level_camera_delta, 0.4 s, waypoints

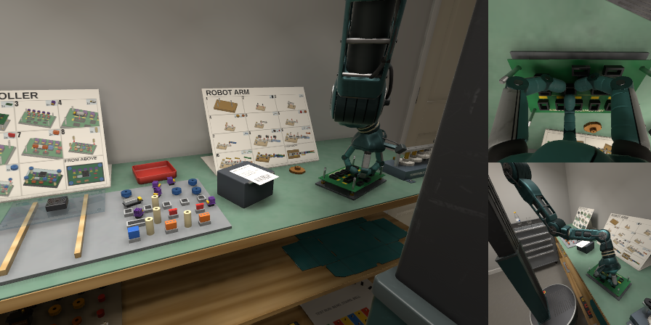R 375 337 775, -3 100 3, -98 -2 -19, 17, tips 0 -16 135, 15 9 136, -15 9 137. Base. Camera 365, 1 36 93, 100 -3 0

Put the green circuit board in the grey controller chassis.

R500510500500500499486t500516489i476486475m524486475 B500500500
